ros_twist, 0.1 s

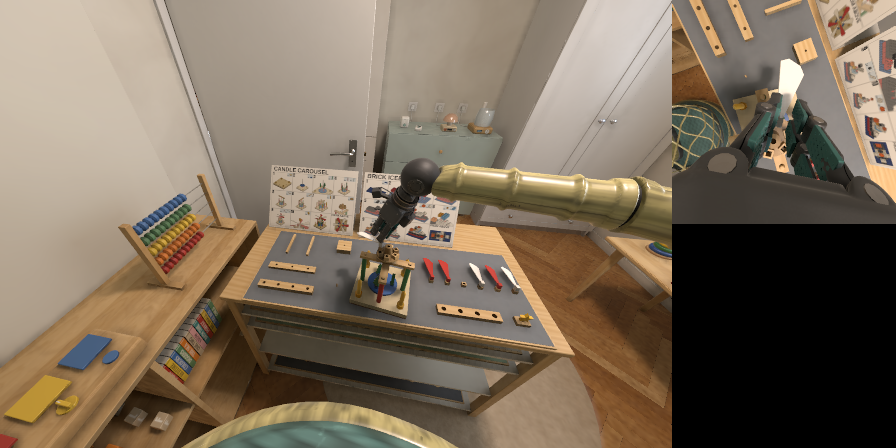R 687 41 255, 20 30 -93, 85 -53 1, 17. Base. Camera 133 24 701, 76 22 -61, 28 -96 0

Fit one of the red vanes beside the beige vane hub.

twist: {linear: {x: 0.053, y: -0.116, z: 0.039}, angular: {x: 0.00, y: -0.01, z: -0.32}}
gripper: {position: 0.017}
cmd_vel: {linear: {x: 0.000, y: 0.000}, angular: {z: 0.00}}
